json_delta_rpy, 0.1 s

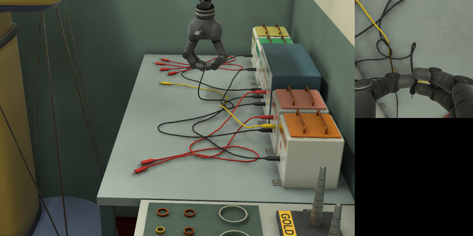R 623 -107 108, 2 7 -100, -93 36 0, 0, tips 0 -11 159, 15 7 159, -15 13 160. Base. Camera 604 -1704 682, -4 90 -43, 100 5 0

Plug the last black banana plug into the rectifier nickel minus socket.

{"arm": {"position": {"x": 10.3, "y": 7.7, "z": -1.4}, "rotation": {"roll": 0.0, "pitch": -0.1, "yaw": -9.2}}}
